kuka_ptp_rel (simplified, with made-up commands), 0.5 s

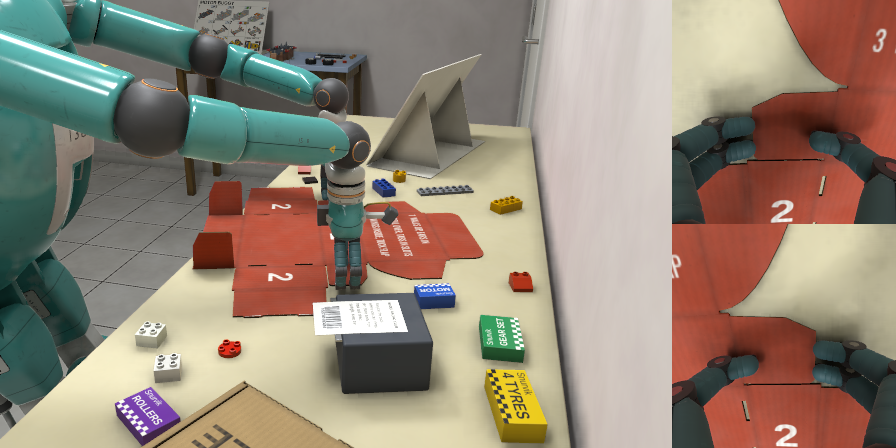R joints 79 35 -73 54 84 -74 124, 591 -165 2, 1 6 -100, 0 -100 -6, 47, tips 0 -31 130, 12 33 131, -12 33 130. L joints 75 33 -64 54 -103 78 -56, 589 158 2, 1 -7 -100, 0 -100 7, 46, tips 0 31 130, 12 -33 130, -12 -33 130. Torso joints 473. Base. Camera 505 -1075 498, 7 91 -40, 100 -7 1

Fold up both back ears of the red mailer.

R: PTP_REL {A1 -3.83, A2 6.13, A3 8.48, A4 4.32, A5 8.51, A6 1.84, A7 -6.78}
R: GRIP(28.8)
R: SET_thumb({thumb_x 0.0, thumb_y 2.8, thumb_z -0.5})
R: SET_index({index_x 0.0, index_y -0.8, index_z -0.9})
R: SET_middle({middle_x 0.0, middle_y -0.5, middle_z -1.2})
L: PTP_REL {A1 -3.57, A2 5.55, A3 7.80, A4 4.10, A5 9.30, A6 -2.00, A7 -6.18}
L: GRIP(31.9)
L: SET_index({index_x 0.0, index_y 2.7, index_z 0.6})
L: SET_middle({middle_x 0.0, middle_y 4.0, middle_z -0.2})
